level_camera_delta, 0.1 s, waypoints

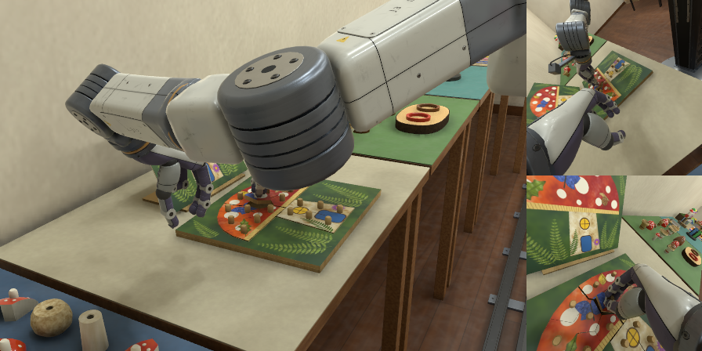R -18 435 992, -17 99 -2, 1 2 100, 3, tips 16 35 124, 25 51 126, 6 55 126, -10 41 60, -22 40 55. L -128 361 736, 0 100 0, -64 0 -77, 33, tips 15 -23 125, 23 -70 126, 7 -71 125, -10 -40 66, -21 -39 59. Base. Camera 483, -1 38 92, 100 2 0

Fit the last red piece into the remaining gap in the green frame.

R499501499501489501497t499505499i499498499m500496499r500499501l500500500 L501499500500500500501t500501500i500500500m500500500r500500500l500500498 B500500500
